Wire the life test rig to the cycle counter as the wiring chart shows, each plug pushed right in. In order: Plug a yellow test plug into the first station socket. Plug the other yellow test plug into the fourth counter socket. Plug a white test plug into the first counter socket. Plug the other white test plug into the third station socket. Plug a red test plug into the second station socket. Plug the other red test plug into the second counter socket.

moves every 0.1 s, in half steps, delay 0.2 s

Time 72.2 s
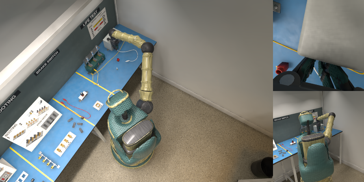C565 R435942603502600499554500584012e519851526

R484492508
R479494512
R477496513
R479496512
hold
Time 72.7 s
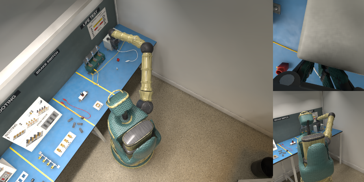C565 R434942603502600498554500584012e517851526

R484496508
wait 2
R489498504
R494500500
R499500498
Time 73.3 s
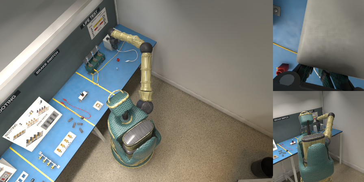C565 R433942604503600498554500584012e516852527

R499500498
R499500498
hold
R499500498
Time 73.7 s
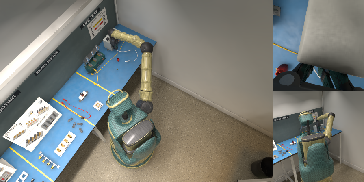C565 R433942604501600499554500584012e517851526

hold
R501500497501500502518
hold
hold
R497498499
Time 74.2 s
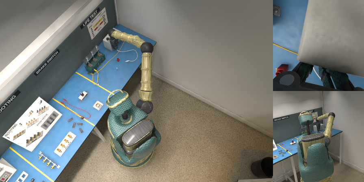C565 R433942604501600500554500584022e518851526

R496494499
R499474498
R506452493503498501500
R519442482507492502500e541474479
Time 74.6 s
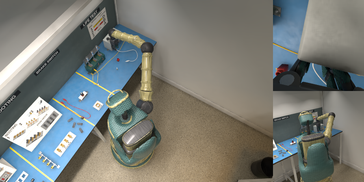C565 R433942604500600500554500584030e518851526

R532450471512486504500
R538472469517482506500
R536492470524478506500
R531502469525476506500
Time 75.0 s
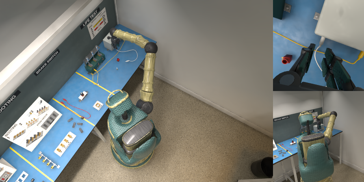C565 R438931600497600507548495588030e526845522

R531502467525476506503
R533500467527476503500e574488469
R534500464526476501505e571490468
R537500461520474497500e565494468
